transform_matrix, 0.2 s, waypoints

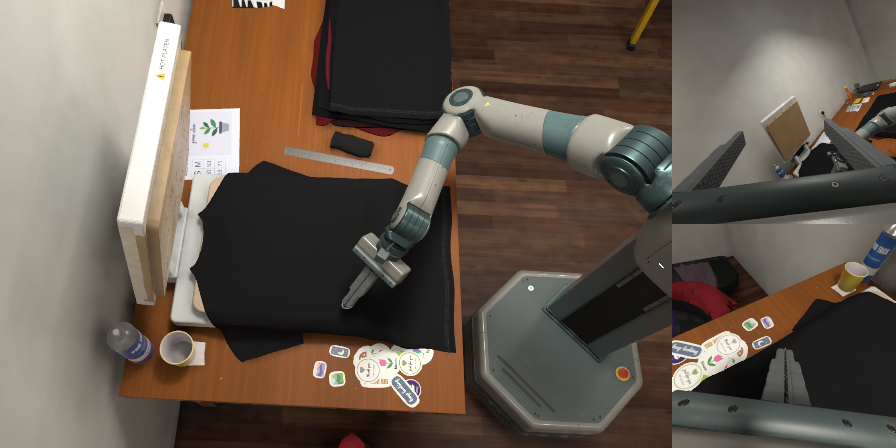R 575 -483 128, 67 2 -74, 3 -100 1, 2. L 499 12 796, 14 -99 -7, -92 -10 -38, 128. Camera 905 -225 1516, -29 -28 -91, -74 67 3
right matrix: 0.739 0.032 0.673 0.575 0.029 -0.999 0.016 -0.483 0.673 0.008 -0.740 0.128; gripper: 0.002
left matrix: -0.370 -0.919 0.136 0.499 -0.118 -0.098 -0.988 0.012 0.921 -0.382 -0.072 0.796; gripper: 0.128

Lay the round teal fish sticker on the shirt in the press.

right matrix: 0.729 -0.108 0.676 0.585 -0.062 -0.994 -0.091 -0.557 0.682 0.025 -0.731 0.130; gripper: 0.000
left matrix: -0.371 -0.919 0.136 0.499 -0.118 -0.099 -0.988 0.012 0.921 -0.383 -0.071 0.796
